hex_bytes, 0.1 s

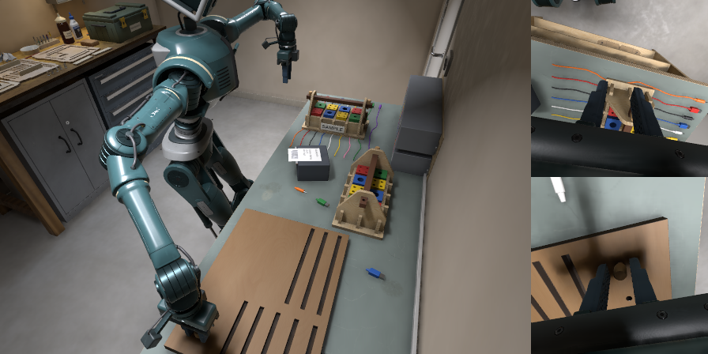R -176 715 317, 0 100 -1, -93 0 37, 26. L 70 542 1263, 0 100 0, 35 0 94, 30. Base. Camera 1599, -2 65 76, 100 3 0

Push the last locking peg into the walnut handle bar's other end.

8037FF806800800800FEF800800800800800800B96800800800
